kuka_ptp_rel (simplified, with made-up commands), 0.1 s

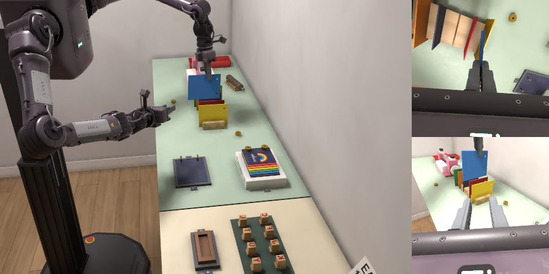R joints 21 50 -73 113 4 6 27, 399 46 244, 41 89 -18, 91 -39 15, 28. L joints 96 60 -112 85 -65 7 -39, 535 361 242, 11 -10 -99, 41 -90 14, 2. Torso joints 945. Base. Camera 621 -1291 913, -5 86 -51, 100 5 -2

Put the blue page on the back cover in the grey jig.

L: PTP_REL {A1 -1.95, A2 0.19, A3 2.35, A4 2.13, A5 0.04, A6 1.76, A7 8.36}
L: GRIP(0.0)
